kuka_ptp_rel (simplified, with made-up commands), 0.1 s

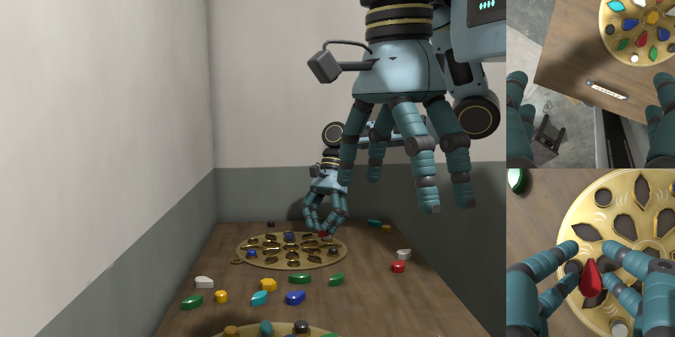R joints -29 -6 49 109 43 -81 6, 225 -407 75, 36 23 -91, 53 -85 -1, 20, tips 19 -18 131, 19 18 131, -19 19 132, -19 -19 132. L joints 73 43 -83 110 -103 89 -24, 431 137 289, 0 0 -100, 0 -100 0, 112, tips 19 66 131, 19 -66 131, -19 -66 131, -19 66 131. Torso joints 871. Base. Camera 702 488 374, -33 -93 -15, -94 33 -4

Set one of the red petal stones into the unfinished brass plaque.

R: PTP_REL {A1 1.29, A2 0.44, A3 1.45, A4 -1.80, A5 -0.59, A6 1.39, A7 2.21}
R: GRIP(20.6)
